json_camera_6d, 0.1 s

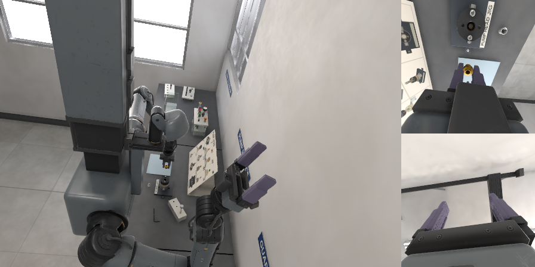R 134 65 553, 54 -66 -52, 2 -61 79, 94. L -230 217 1717, -17 77 62, -98 -18 -5, 23. Base. Camera 1398, 17 -77 -62
{"right": {"position": [0.134, 0.065, 0.553], "rotation": [0.843, 0.436, 0.315, 0.020, -0.611, 0.791], "gripper": 0.094}, "left": {"position": [-0.230, 0.217, 1.717], "rotation": [-0.067, 0.620, -0.782, -0.983, -0.175, -0.055], "gripper": 0.023}, "base": [0.000, 0.000, 0.000]}

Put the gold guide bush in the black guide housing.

{"right": {"position": [0.134, 0.065, 0.552], "rotation": [0.843, 0.436, 0.315, 0.020, -0.611, 0.791], "gripper": 0.094}, "left": {"position": [-0.227, 0.247, 1.670], "rotation": [0.075, 0.634, -0.769, -0.982, -0.086, -0.167], "gripper": 0.000}, "base": [0.000, 0.000, 0.000]}
